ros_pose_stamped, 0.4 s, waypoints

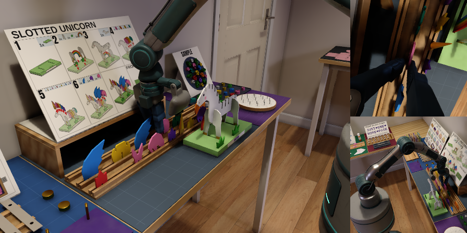R 662 -56 50, -3 -17 -99, -98 18 0, 11. Base. Camera 245 666 471, 40 -82 -41, -90 -45 0
pose: {position: {x: 0.6621, y: -0.0562, z: 0.0497}, orientation: {x: 0.638, y: -0.765, z: 0.054, w: 0.065}}
gripper: {position: 0.0110}
base: {forward: 0.0000, left: 0.0000, turn_left: 0.000}

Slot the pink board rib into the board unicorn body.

pose: {position: {x: 0.6620, y: -0.0560, z: 0.0499}, orientation: {x: 0.638, y: -0.766, z: 0.057, w: 0.062}}
gripper: {position: 0.0000}
base: {forward: 0.0001, left: -0.0001, turn_left: 0.000}
